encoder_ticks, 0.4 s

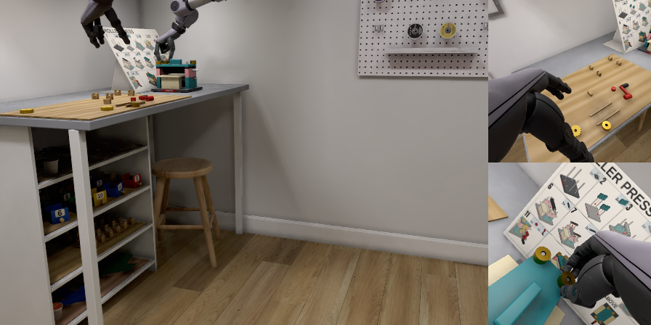R joints -13 40 85 60 -39 -29, 387 -499 931, 0 1 -100, 96 26 0, 17, tips 12 32 124, 22 64 125, 5 64 125, -12 43 56, -28 41 51. L joints -55 15 135 38 -46 -7, 159 200 1010, -12 -41 -90, -98 22 3, 96, tips 15 10 124, 26 -104 125, 5 -104 126, -11 -40 66, -27 -38 59. Torso joints 774. Base. Camera -689 1386 998, 34 -91 -24, -94 -35 -1
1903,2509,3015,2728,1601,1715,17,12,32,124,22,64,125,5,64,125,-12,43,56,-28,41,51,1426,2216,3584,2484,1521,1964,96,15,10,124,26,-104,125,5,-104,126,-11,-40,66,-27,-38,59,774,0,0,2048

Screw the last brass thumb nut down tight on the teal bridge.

1902,2510,3017,2726,1600,1718,19,12,30,124,22,65,125,5,65,125,-12,43,56,-28,40,51,1426,2216,3584,2484,1521,1963,96,15,11,123,26,-105,125,5,-103,126,-12,-40,65,-27,-38,59,774,0,0,2048
